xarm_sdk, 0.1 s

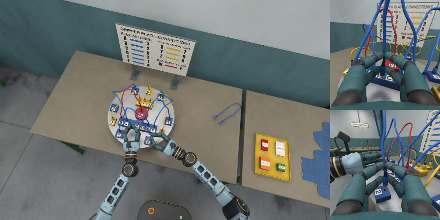R 523 202 974, 34 94 1, 94 -34 1, 0, tips 18 -7 131, 19 8 131, -19 12 131, -19 -10 131. L 553 324 973, 97 23 3, 23 -97 7, 0, tips 18 6 131, 19 -9 131, -19 -16 131, -19 6 131. Base. Camera 250 150 1939, 42 2 -91, 20 -98 7
right.set_servo_cartesian([523.4, 202.2, 973.8, 45.3, -89.1, -155.0])
right.set_gripper_position(0)
right.move_thumb(18.1, -7.4, 131.3)
right.move_index(18.6, 7.9, 131.3)
right.move_middle(-18.6, 11.9, 131.0)
right.move_ring(-18.6, -10.5, 130.7)
left.set_servo_cartesian([553.4, 323.8, 973.2, 69.5, -85.5, 123.6])
left.set_gripper_position(0)
left.move_thumb(18.4, 6.3, 131.2)
left.move_index(18.6, -9.4, 131.0)
left.move_middle(-18.6, -16.5, 130.5)
left.move_ring(-18.6, 6.0, 130.6)
base.move(0.0, 0.0, 0.0)

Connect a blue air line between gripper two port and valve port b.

right.set_servo_cartesian([528.4, 214.3, 964.5, 49.9, -89.2, -159.8])
right.move_thumb(18.3, 17.1, 116.7)
right.move_index(18.6, -26.1, 107.7)
right.move_middle(-18.6, -20.9, 110.2)
right.move_ring(-18.6, 21.5, 110.1)
left.set_servo_cartesian([585.1, 331.0, 969.6, 72.8, -85.4, 120.2])
left.move_thumb(18.3, -17.5, 116.8)
left.move_index(18.6, 24.6, 108.7)
left.move_middle(-18.6, 16.2, 111.9)
left.move_ring(-18.6, -25.8, 108.2)
base.move(-0.1, 0.0, 0.0)
